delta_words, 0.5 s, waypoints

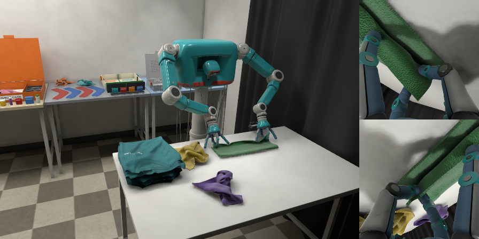R 255 787 1474, 20 82 -54, 27 -57 -77, 0, tips 0 -7 120, 85 0 118, 0 5 119, -77 0 121. L 603 788 1582, 18 82 -54, -26 57 78, 0, tips 0 8 120, 75 0 122, 0 -3 119, -75 0 122. Base. Camera 1615, 1 39 92, 100 -3 0

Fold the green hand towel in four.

R left 2 up 2 away 5 tipaway 1 open 41t500480503i511500492m500522504r481500486 L left 1 up 3 away 6 tipaway 0 open 40t500518503i519500488m500476504r481500488 B500500500
